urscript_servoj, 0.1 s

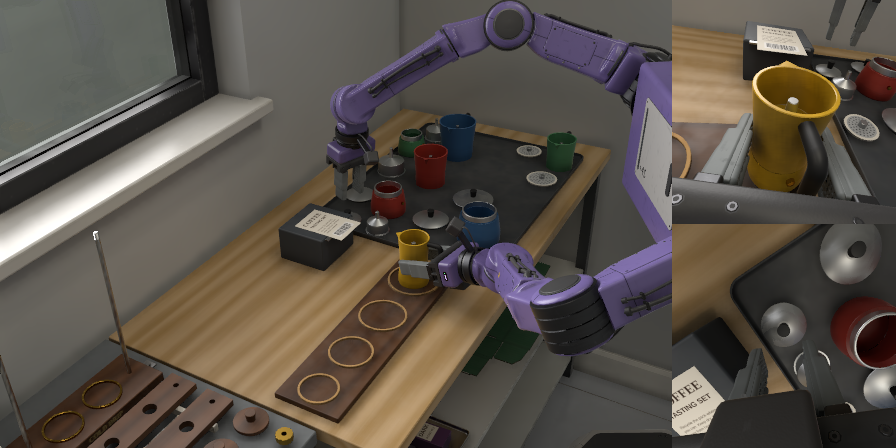R joints 116 17 15 60 -14 -66 78, 650 -336 93, 7 -10 -99, -78 -62 1, 36. L joints 75 22 68 104 -33 54 90, 518 -102 63, 73 -61 -31, -65 -76 0, 54. Torso joints 696. Camera 592 1180 940, 5 -85 -52, -100 -3 -5
servoj([2.0258, 0.3041, 0.2664, 1.0447, -0.2529, -1.1447, 1.3556]) # right
rq_move(158) # right
servoj([1.3003, 0.3889, 1.1867, 1.8195, -0.5706, 0.9375, 1.5658]) # left
rq_move(109) # left
set_torso([0.696])

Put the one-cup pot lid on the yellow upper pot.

servoj([1.9538, 0.3094, 0.2664, 0.9803, -0.2654, -1.1105, 1.3050]) # right
servoj([1.3001, 0.3883, 1.1865, 1.8200, -0.5714, 0.9392, 1.5651]) # left
rq_move(136) # left
